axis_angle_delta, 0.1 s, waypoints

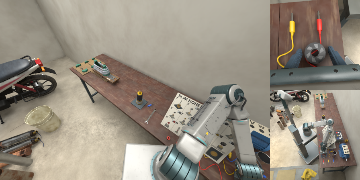R 20 -458 19, -30 -42 -86, -82 58 0, 70. Base. Camera 3 155 793, 68 4 -73, 6 -100 0

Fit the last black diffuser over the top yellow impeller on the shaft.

position: 0.0 0.0 0.0; gripper: 7.0
base: 0.0 0.0 0.0
